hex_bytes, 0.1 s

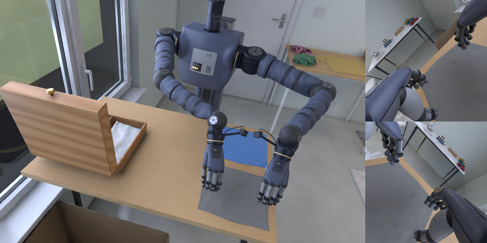R 184 700 623, -1 100 -2, -4 -3 -100, 64, tips 15 8 125, 21 87 126, 4 86 126, -13 86 121, -28 88 110. L 356 690 574, -1 100 -1, 44 1 90, 62, tips 15 -9 124, 21 -86 125, 4 -86 125, -13 -87 122, -28 -88 109. Base. Camera 1569, 5 58 81, 100 -9 0

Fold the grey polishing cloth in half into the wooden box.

80180180C8008008005CE8008008007FF7F48008007F48008017EA8008008008008008008008008008006378007E280080081380080080080080081080080080E801800800800
